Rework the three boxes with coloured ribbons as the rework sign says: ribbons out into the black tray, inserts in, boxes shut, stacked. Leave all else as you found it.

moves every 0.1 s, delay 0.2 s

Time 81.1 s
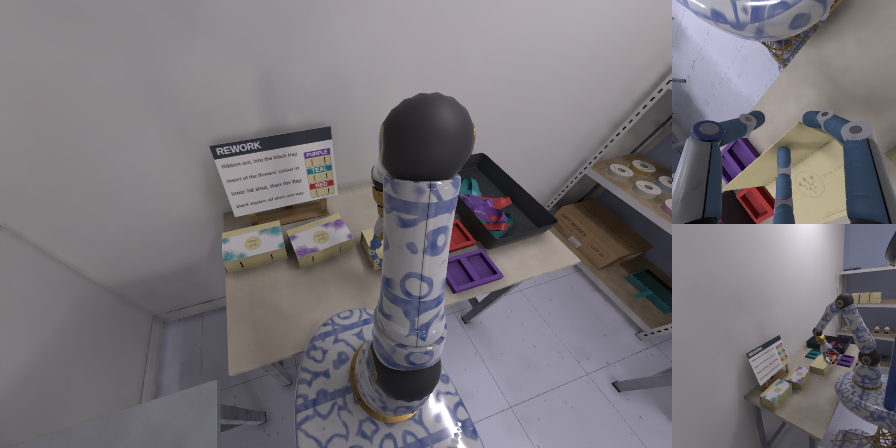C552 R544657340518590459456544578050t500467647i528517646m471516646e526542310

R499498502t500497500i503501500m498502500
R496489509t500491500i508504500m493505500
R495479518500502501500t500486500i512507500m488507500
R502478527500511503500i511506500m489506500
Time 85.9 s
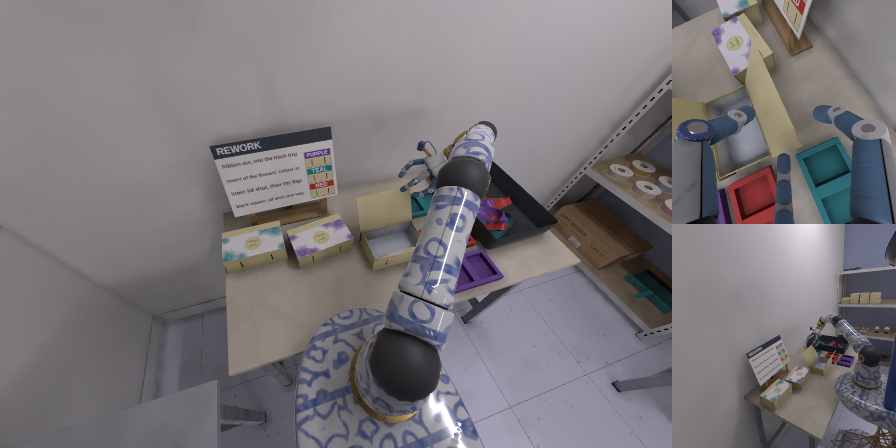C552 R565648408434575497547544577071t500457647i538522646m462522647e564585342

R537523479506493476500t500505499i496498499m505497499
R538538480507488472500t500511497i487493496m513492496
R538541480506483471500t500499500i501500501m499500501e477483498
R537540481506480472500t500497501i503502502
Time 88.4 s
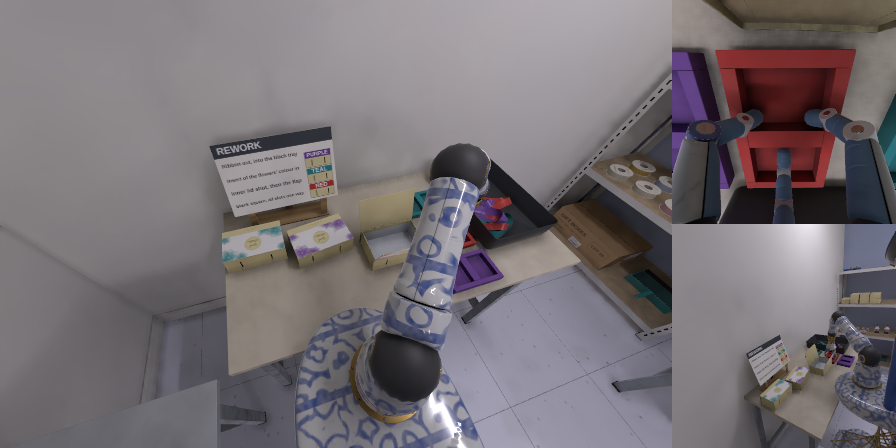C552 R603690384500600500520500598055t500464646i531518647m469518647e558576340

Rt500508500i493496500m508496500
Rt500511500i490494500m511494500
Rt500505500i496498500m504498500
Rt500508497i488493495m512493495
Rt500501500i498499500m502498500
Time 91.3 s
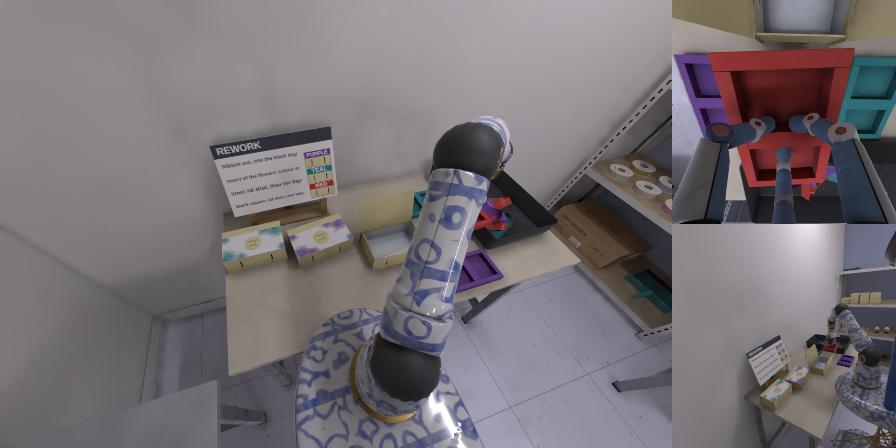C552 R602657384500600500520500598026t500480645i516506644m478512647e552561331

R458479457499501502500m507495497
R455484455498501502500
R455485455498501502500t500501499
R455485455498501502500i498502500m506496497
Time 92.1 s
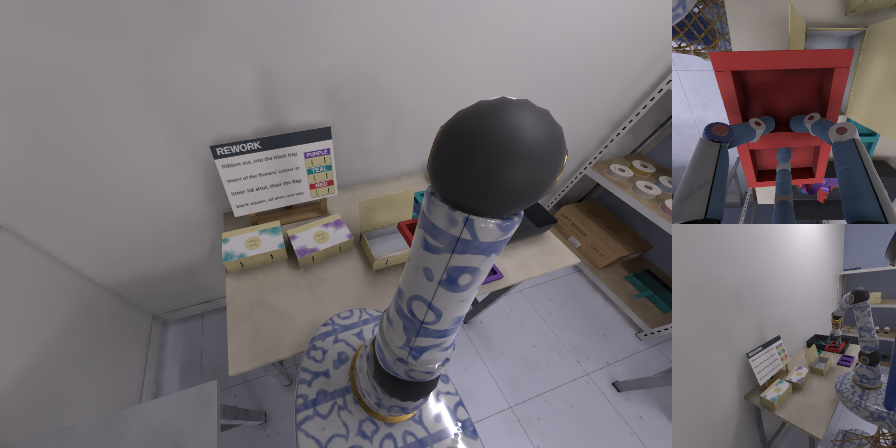C552 R569638350496600499523502597027t500479645i517507644m478512647e534536294

R488496488m510494496
Ri495501498
hold
Ri496501499
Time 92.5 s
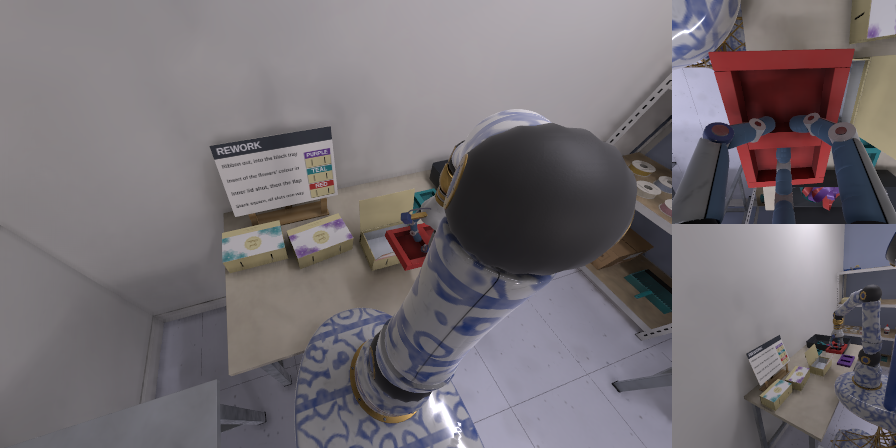C552 R560636342495600498523503597026t500480645i516507644m478512647e534533280

hold
hold
R496501514499500501500
R491502530498500501500
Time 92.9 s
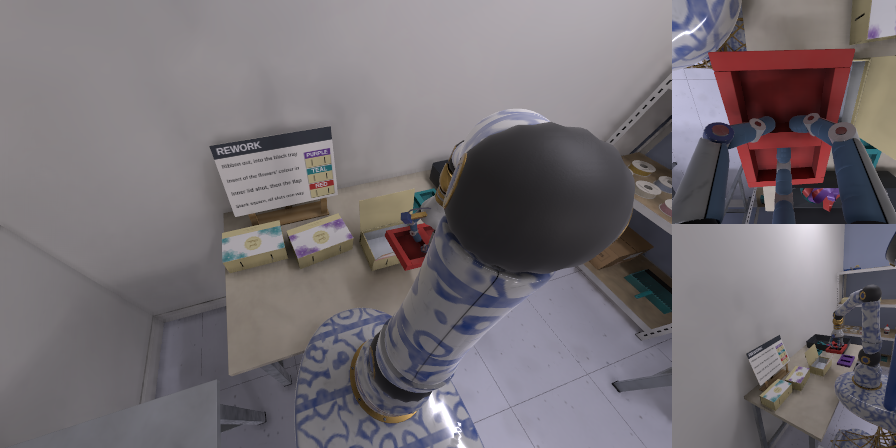C552 R560636342494600497523504597026t500480645i516506644m478512647e534533280

R486503545497500502500
R484505553497500503500m509493496
R485512555495500503500
R487522550494499503500
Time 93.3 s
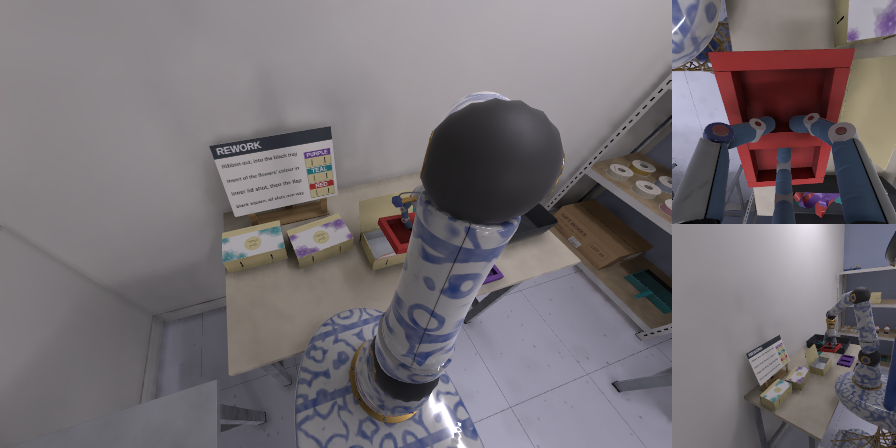C552 R556636356492599493523508597026t500480645i516506644m478512647e532535292

R492535533493499503500
R499545516492499503500
R502546505493499502500i497502499
R502541502496499501500m508494497
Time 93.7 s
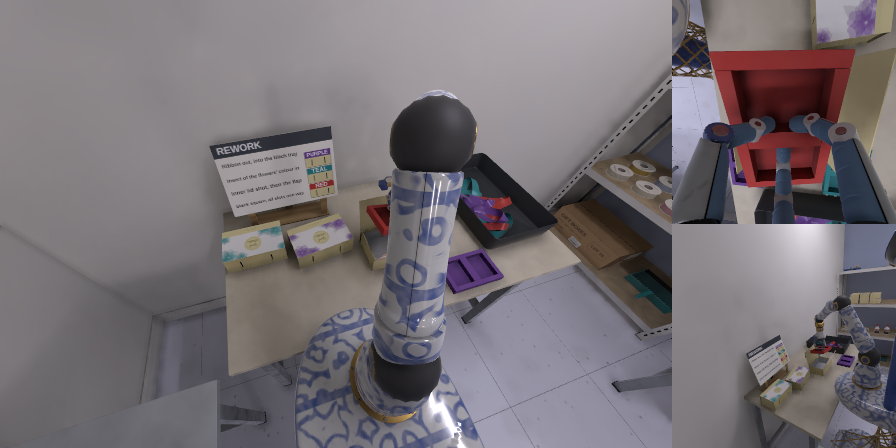C552 R551648373488598482521520596026t500480645i516506644m478512647e530546317

R501533500
R501527500500500501500
R502516504
R503507507502500500500m510494496
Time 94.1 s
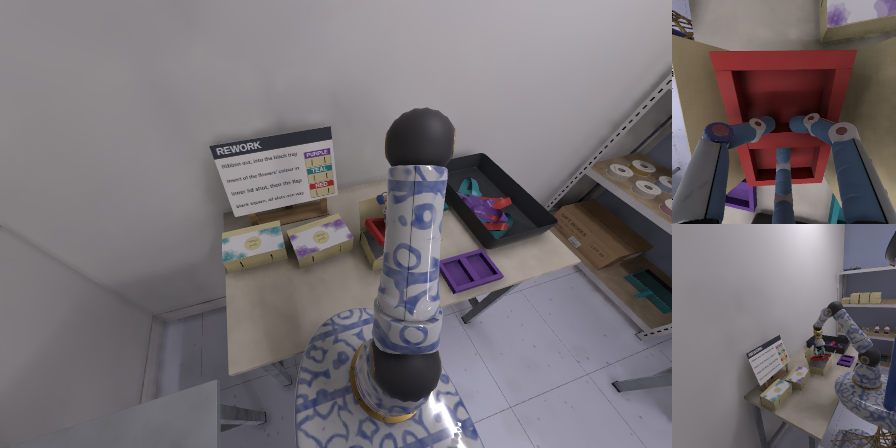C552 R552664374487596476520526595026t500480645i516507644m477512647e532555329

R503503508503501500500
R503503507504501501500
R503504504507502503500
R502505499510503504500
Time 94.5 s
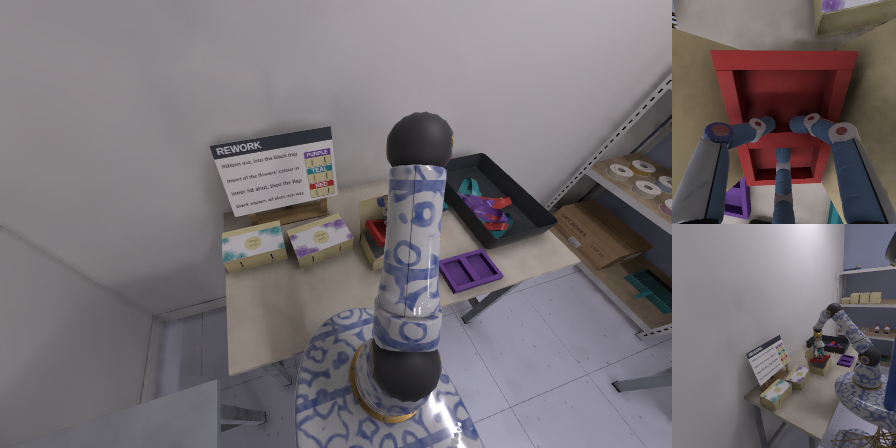C552 R553668377486597479520524595026t500480645i516507644m477512647e533558332

R501509497510503504500
R500515498508502503500
R500519499506502502500
R500520499505501501500
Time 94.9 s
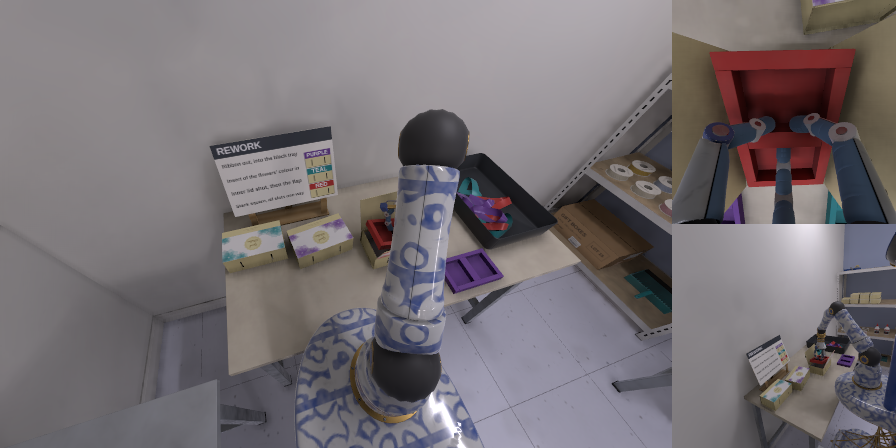C551 R554672378480598492523513597026t500480645i516507644m478512647e537556330

R499521499503500498500
R499521499503500495500
R497519498503501490500
R496517497504501487500
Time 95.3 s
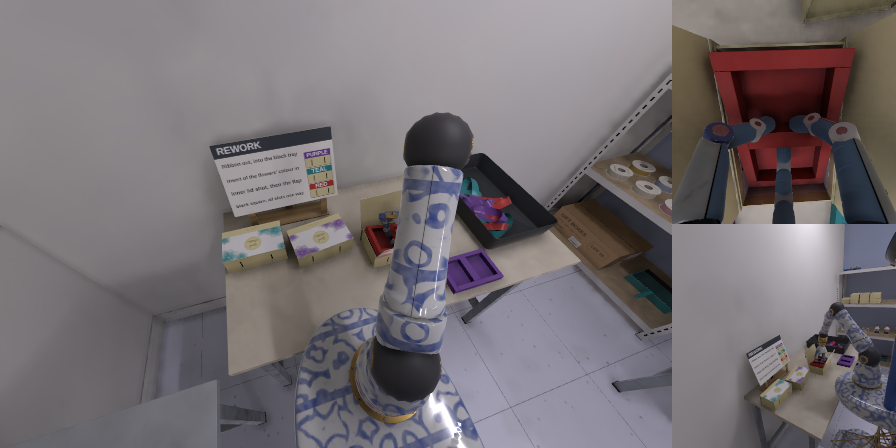C552 R553681377481598498524506597026t500480645i516507644m478512647e539558331

R496514498504500486500t500502499i496501499
R498510499504500488500
R499505499502500493500
R500502499501500497500
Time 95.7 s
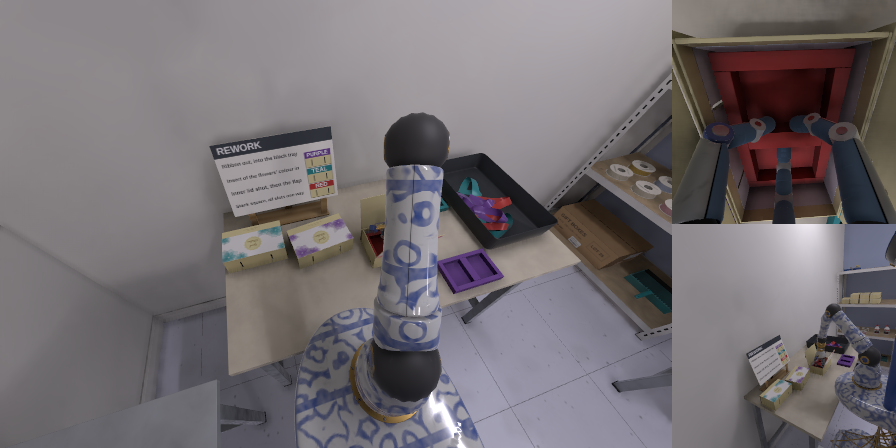C552 R552688377498600504524497597026t500480645i516507644m478512647e532559333

R500500500i495501499
Rm510493495
hold
Rm510493496
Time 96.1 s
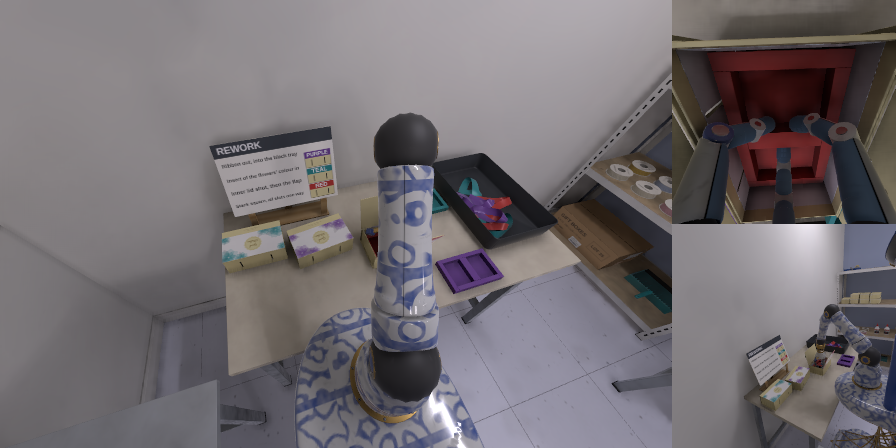C552 R552689377503600506524494597026t500480645i516506644m478512647e528559333

Rt500501499i498501499m505497498
Rt500501500i499500500m500500501
Rt500499500i501501500m499501500
Rt500498500i502501500m499501500
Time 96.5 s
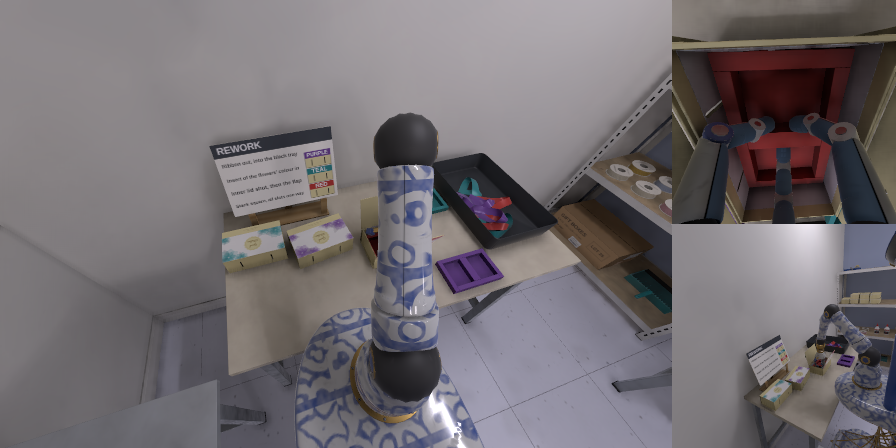C552 R552689377503600506524494597027t500479644i516506644m478512647e528559333

Rt500497500i502502500m499501499
Rt500496500i503502500m498501499
hold
Rt500497500
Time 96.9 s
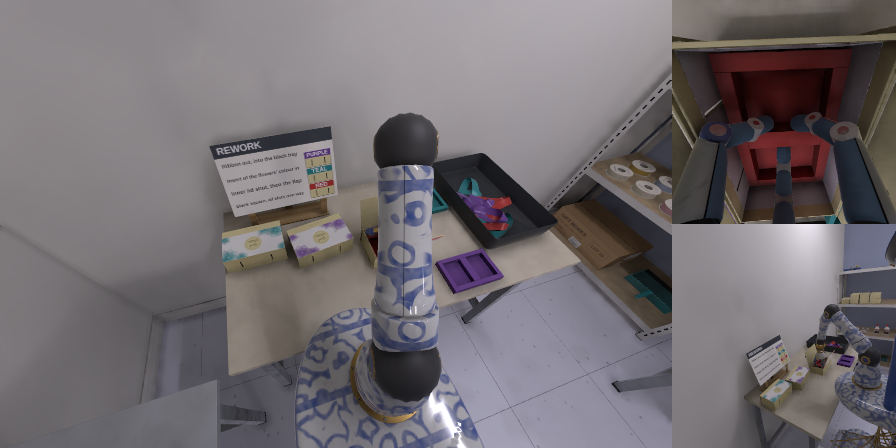C552 R552689377503600506524494597031t500477645i518507644m476514647e528559333

hold
Rt500499500
R500495500t500501500
R500488500
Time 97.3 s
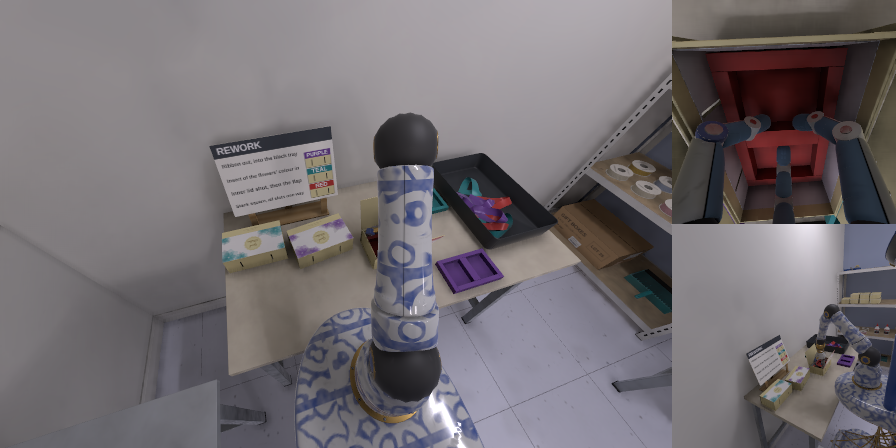C552 R552689377503600506524494597036t500474645i520508644m474514647e528559333

R500476500t500500501i503502501
R500463500t500498501i504504502
R500454499t500497501i504505502m501500500
R500450500t500497501
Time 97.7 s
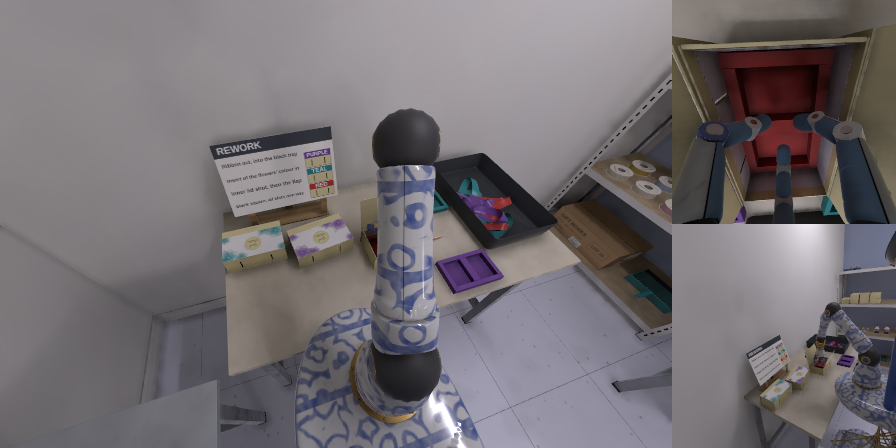C552 R552681377503600506524494597036t500474645i521509644m474514647e527556330

R500455500499500500500
R500466500i501501501e494489482
R500479501
R500491501i501501500
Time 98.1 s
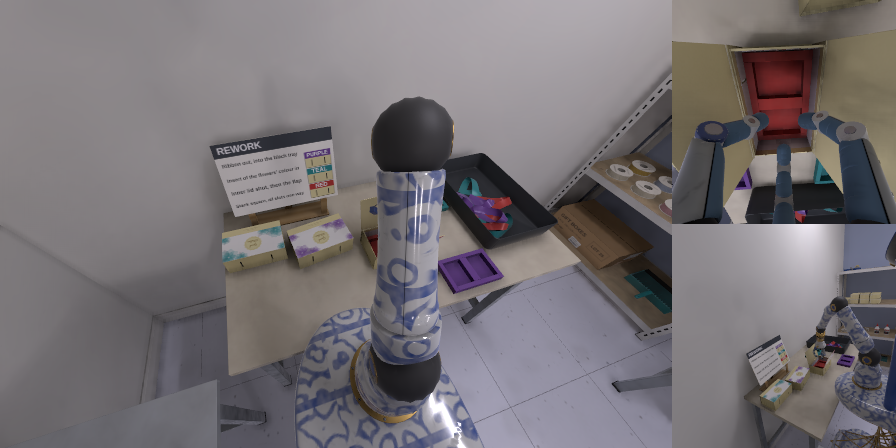C552 R552662377503600506525494597041t500471646i524513646m475514647e525547318

hold
R500500500
hold
hold
hold
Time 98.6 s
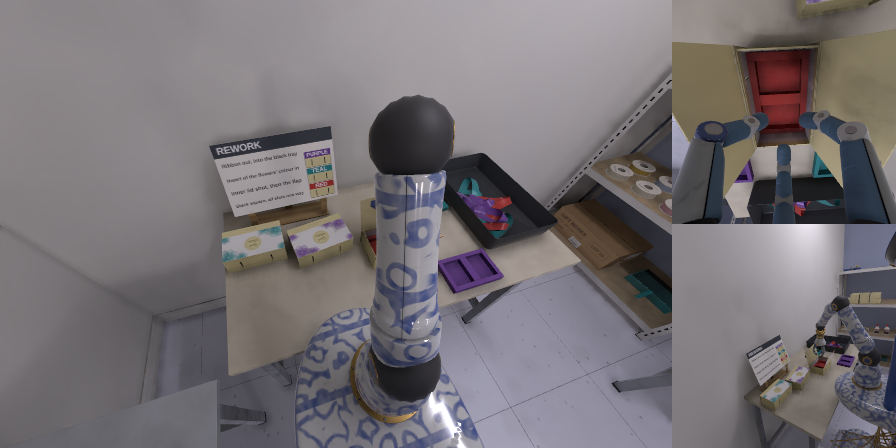C552 R552658377503600505525494597042t500471646i525514646m475514647e524545315

R500488500t500494500i505503500m495503500
R500475501t500488500i510506500m490506500
R499463506496504500500t500483500i514508500m486508500
R497459513492509499500t500482500i516509500m484509500
R495465522487516497500t500482500i517510500m483510500
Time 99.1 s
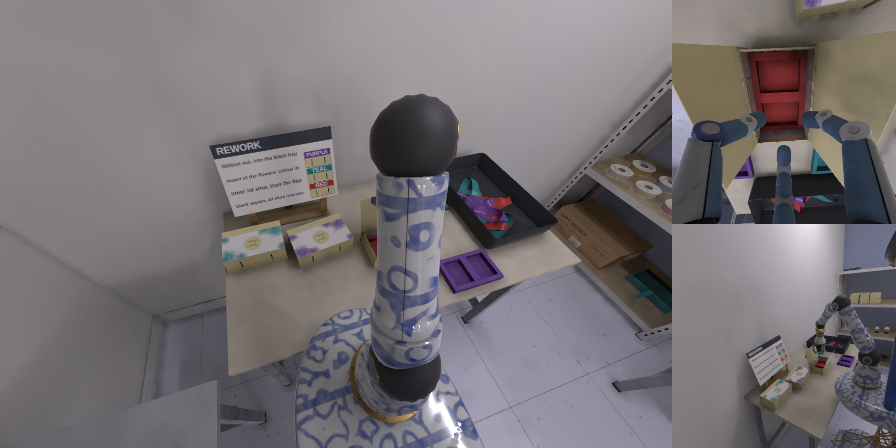C552 R552653377503600506525494597051t500466646i529517646m471517647e524543312

R494474528483521496500
R493486530483523494500t500493500
R494495526485521492500
R496500519488516493500
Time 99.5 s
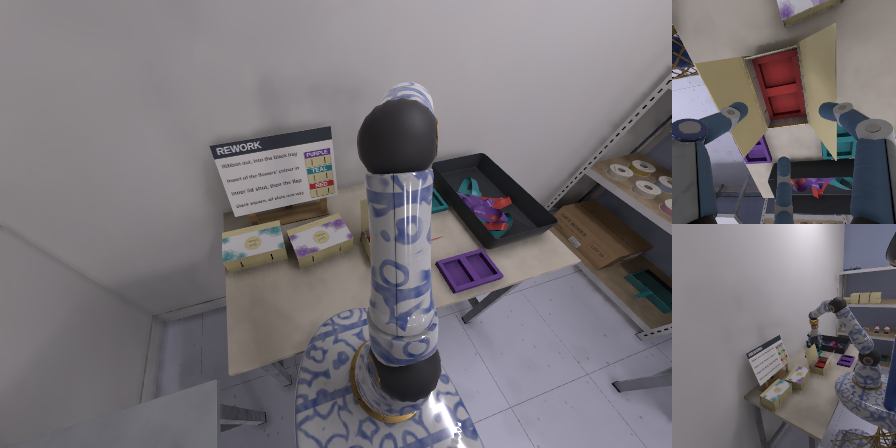C551 R551637385506599487545509589094t500445646i547527647m453527647e520549321

R497502513492511495500
R498502506496506497500
R499501501
hold
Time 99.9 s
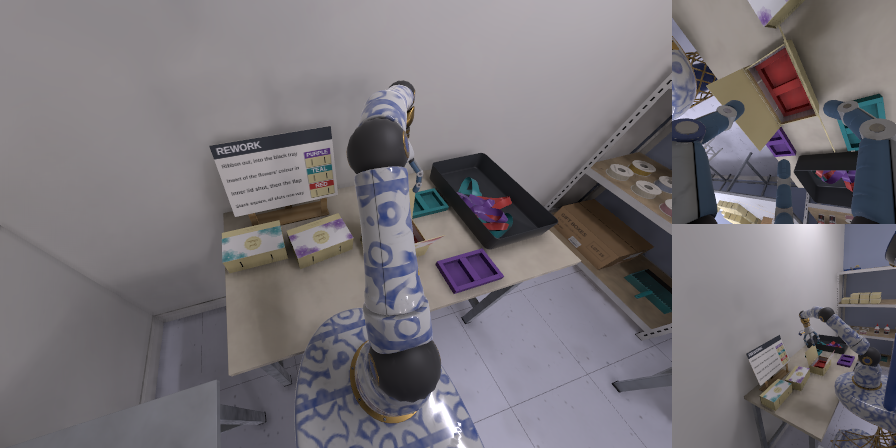C552 R549636393510594469566517573099t500442646i550529646m450529647e519563336

hold
hold
R501513500
R503526497
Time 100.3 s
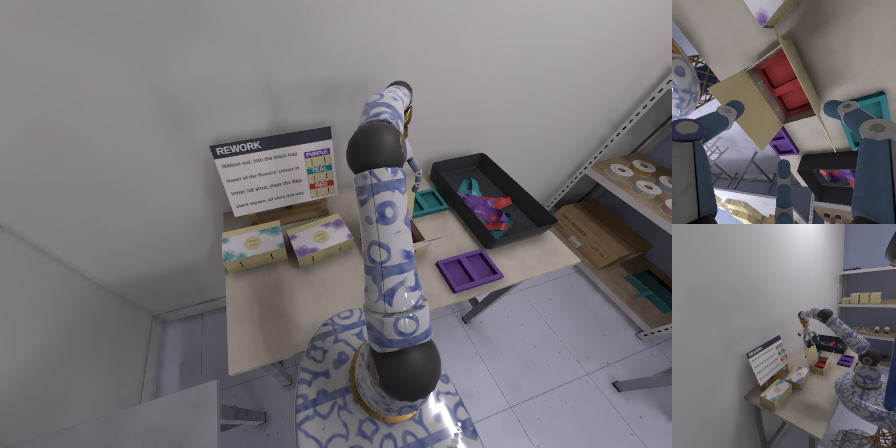C552 R549636393510594467568517571099t500442646i550529646m450529647e519565337

R506529485
R509523472
R513512460
R515506453
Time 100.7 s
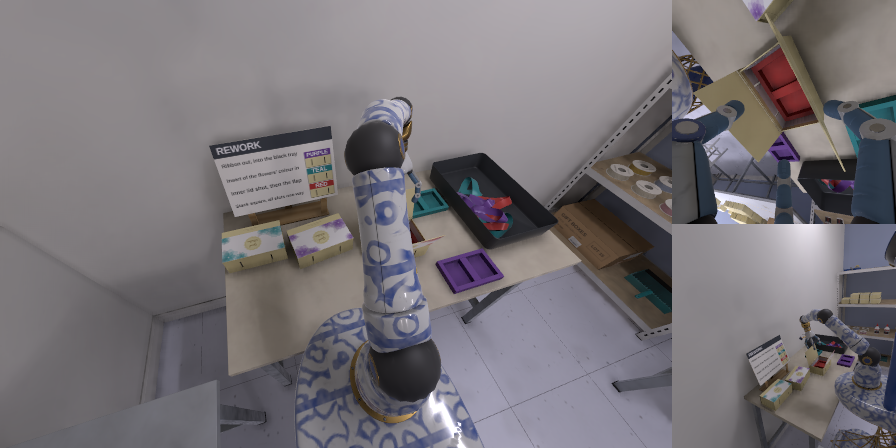C552 R551646389510594467568518571100t500442646i550529646m450529647e518565337

R516506450e498475474
R515509451
R514514456500501499500
R513519463
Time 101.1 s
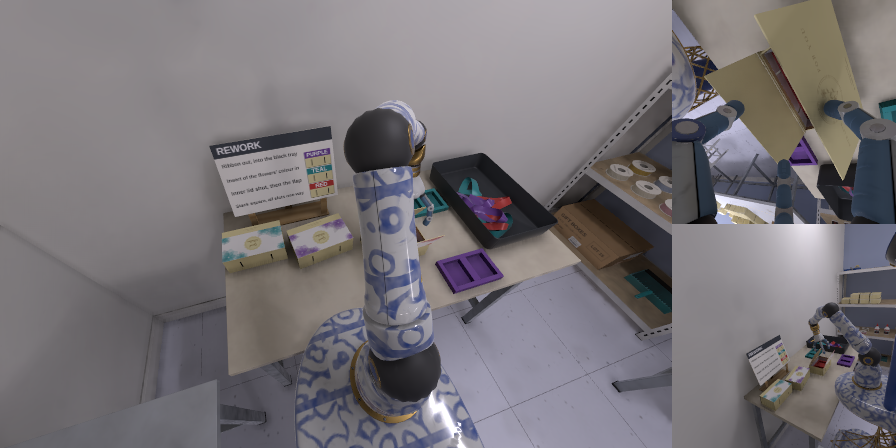C552 R557650369510594468568517571100t500442646i550529646m450529647e517554327

R508528477
R503535491
R499534501
R498527508
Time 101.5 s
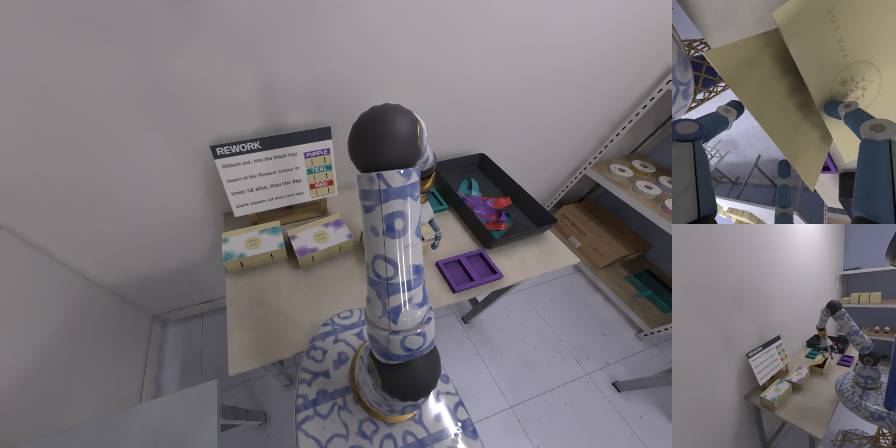C551 R561660356510594468568517571100t500442646i550529646m450529647e518551323

R495516517
R491507526
R489503531
R489502532i505503501
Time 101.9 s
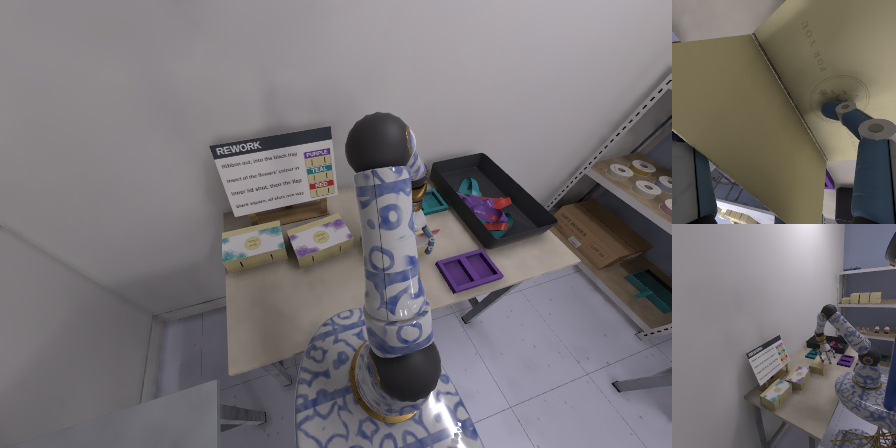C552 R560670361510594467568517571097t500442646i547527646m450529647e518557330

R491503529502500501500i508504501
R492504523505500502500i509505501
R496505512509500503500i512507500
R499507502512500504500i514508500
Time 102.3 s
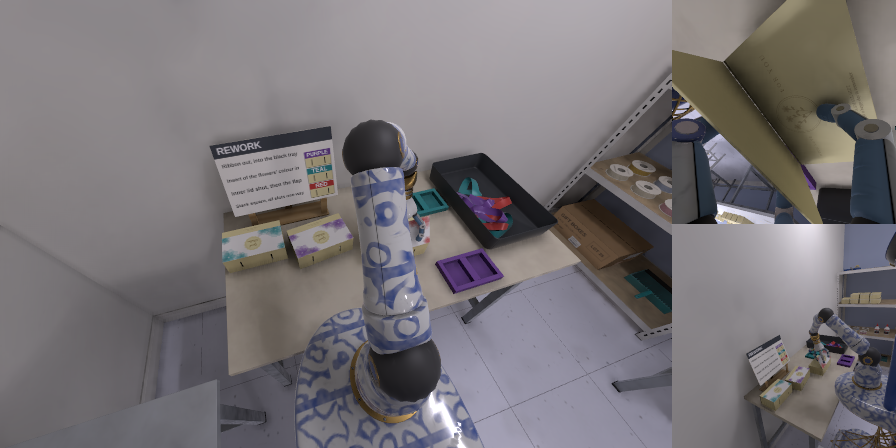C552 R556671373510595470568516571094t500442646i542525646m450529647e517563335

R500508498514500505500i515509500
R500507499514500504500i516509500
R500505501513500504500i516509499
R499504503511500504500i513507499
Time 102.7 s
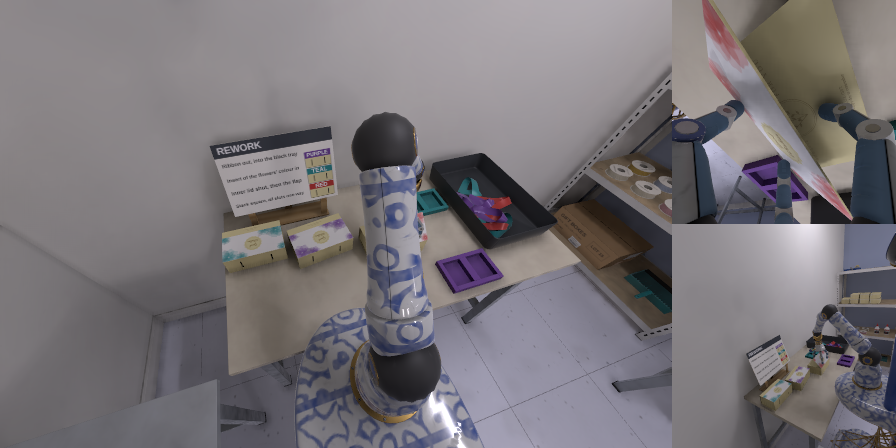C551 R555673375504599488568506573097t500442646i546527646m450529647e520558332

R498501508509500503500
R496501512507500503500i495497500
R496499512505500503500i491495501m503502501
R497495509504499502500i491495501m506502501
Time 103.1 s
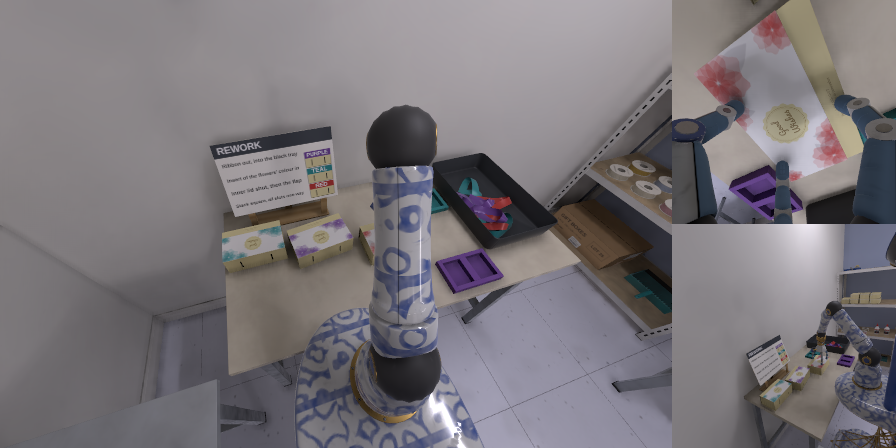C551 R554674378500600504568498574110t500442646i561535646m446528646e525553327

R499486501500499501500m506501501
R502478493497500500500m502500500
R504475489495500499500i498499500m500499500
R504478488495500498500
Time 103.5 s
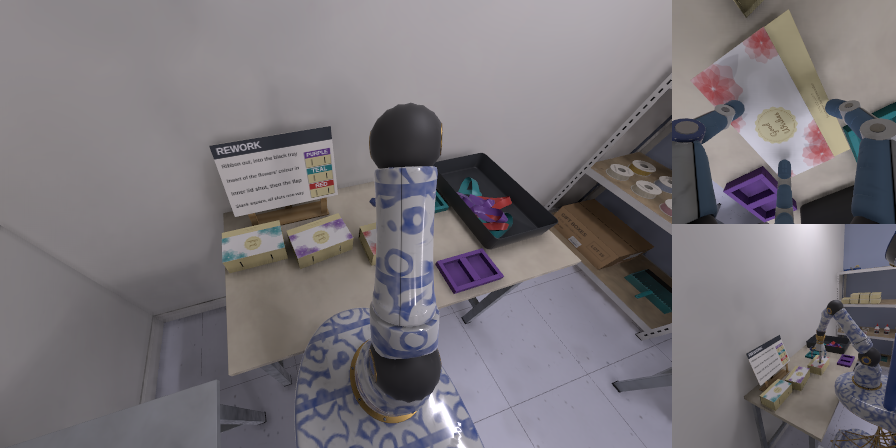C552 R553670379498600506567497574101t500442647i552530647m451530647e526552325

R502487493496500499500
Rm499500500
R501500500
hold
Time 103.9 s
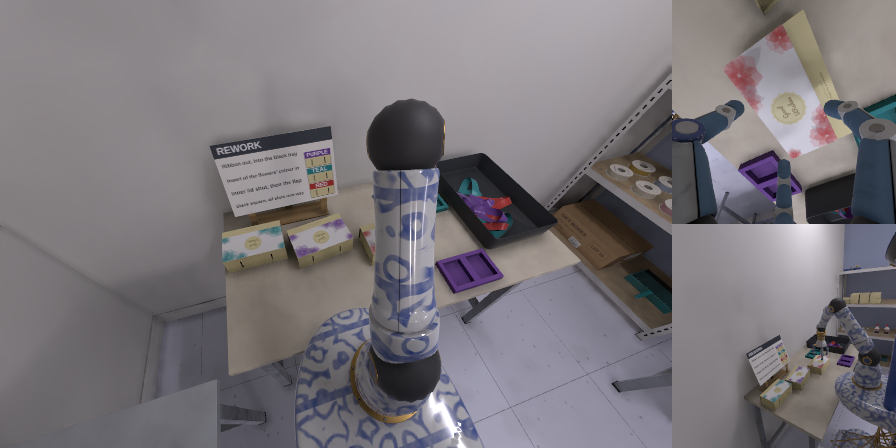C551 R555662376500600500567500574100t500442646i550529647m450529647e524548321

hold
hold
R487499503500494500500t500503500i498499500m502499500
R473499505499487500500t500508500i493496500m507496500
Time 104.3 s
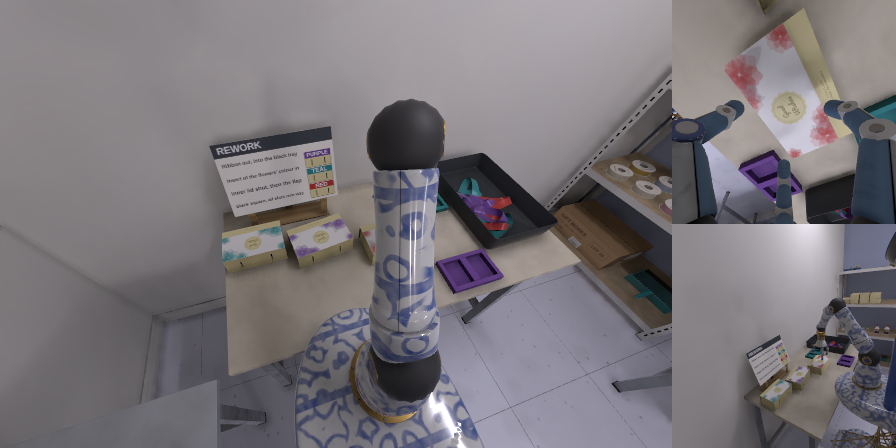C552 R555663375500600500567500574100t500442646i550529647m450529647e524548321

R459499507498481500500t500511500i490494500m510494500
R450500509498476500500t500509500i490494500m510494500
R445500510498474501500t500506500i490494500m510494500
R443499510498473501500t500508500i490494500m510494500e479505502
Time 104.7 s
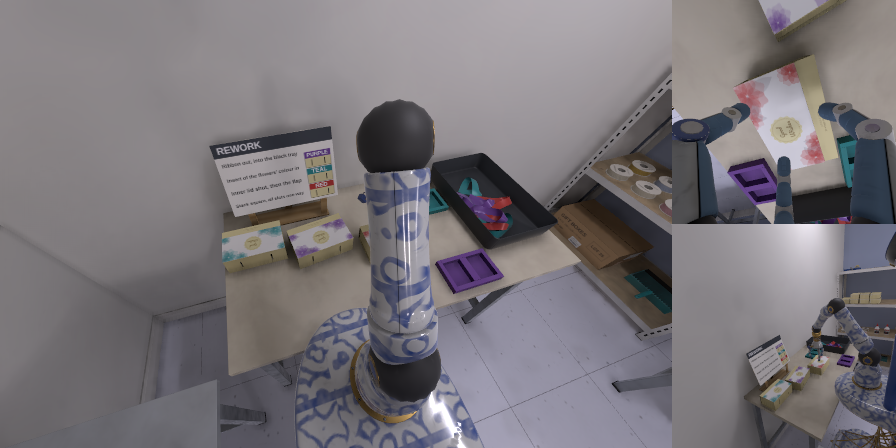C552 R542662378500600498550502587083t500451647i543525647m457525647e521548320

R443499510498473501500t500511500i490494500m511494500
R443499510497473501500t500512500i495498500m505497500
R444499510497474501500t500505500i495497500m505497500
R444499510498474501500i498499500m502499500
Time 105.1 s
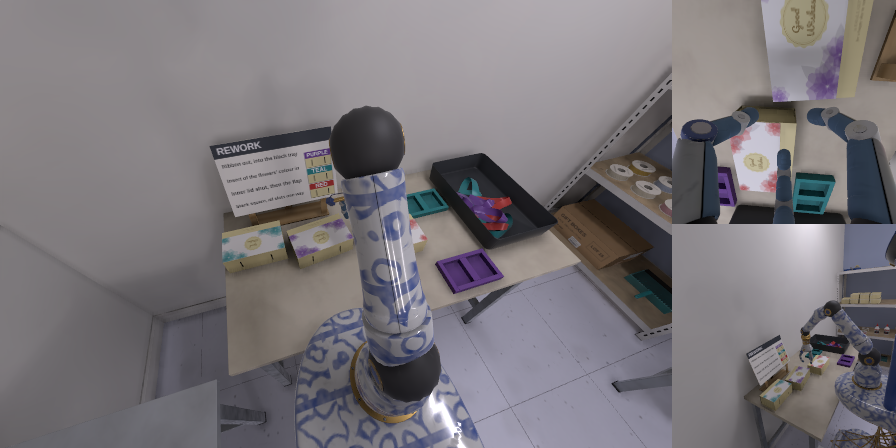C552 R518662382501600494512505599059t500461647i532518647m468518647e512550321

R446499510498475501500t500503499i493496498m507496498
R451499509498477501500t500502500i499499500m501500500
R462500507499482501500t500503499i496498499m504498499
R474500504499487501500t500500501i502501501m498501501
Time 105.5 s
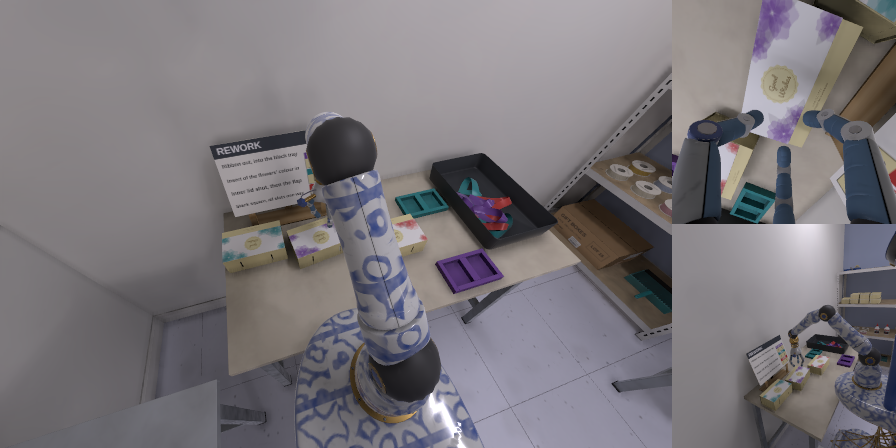C552 R494662387504600491474510596048t500466646i527516646m473515646e504556324

R487500502
R496500501500498501500
hold
hold
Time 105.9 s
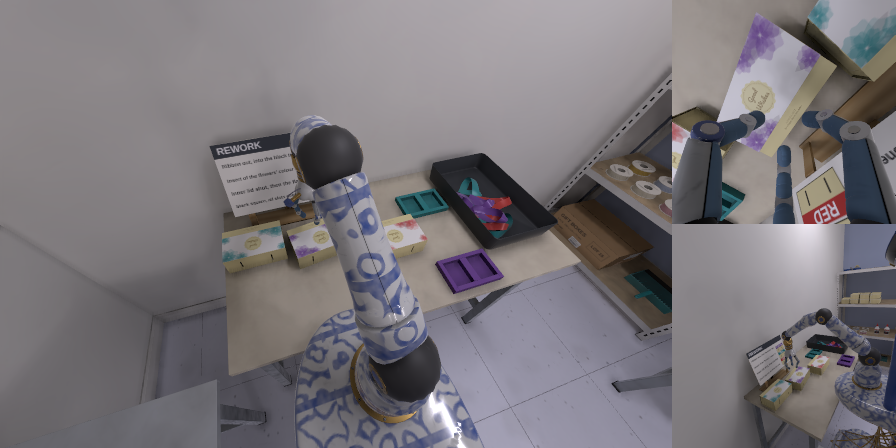C552 R484662388505599490459511591049t500467647i528516647m473516647e500560326

hold
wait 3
R501499500
hold
hold
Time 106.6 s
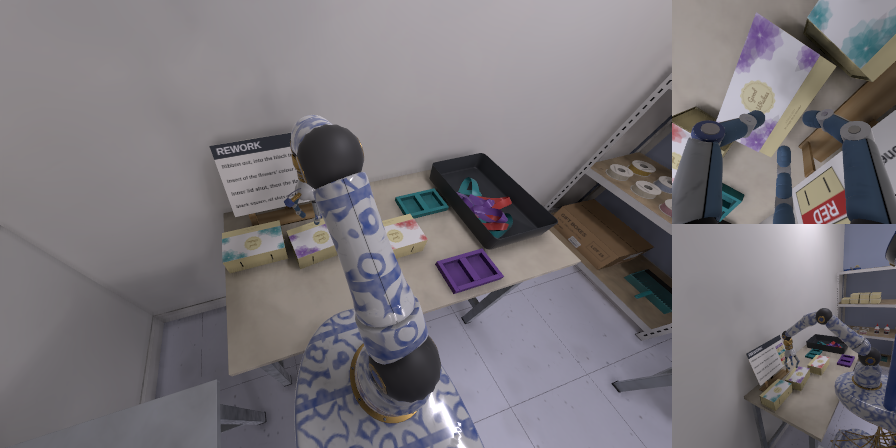C552 R484662389504599490459510591050t500467647i528516647m472516647e500560326

hold
R502514499
R504527497
R505531497
R504526497
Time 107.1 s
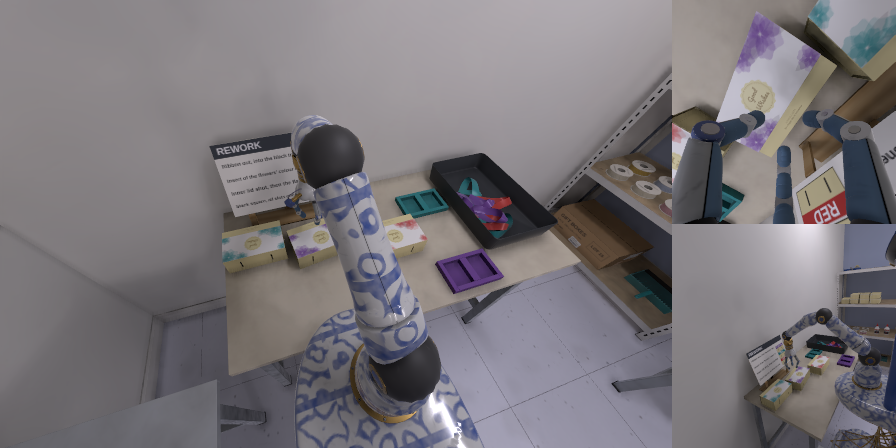C552 R485664389504599490459510591050t500467647i528516647m472516647e500560327

R504517494
R505509488
R509504477
R514504467m498498501
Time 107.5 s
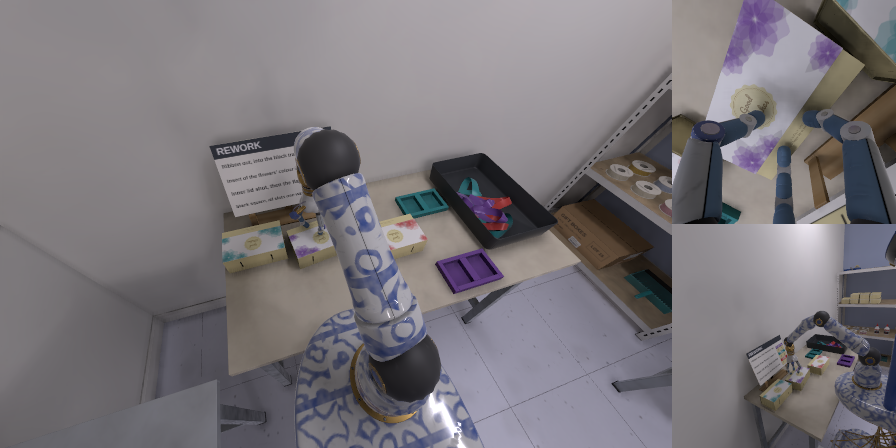C552 R487674387504599491459510591050t500467647i528516647m473517646e500563329

R517504461m497497501
R517503463i501498500
R511497475498500499500m496497501
R505492489i501498500
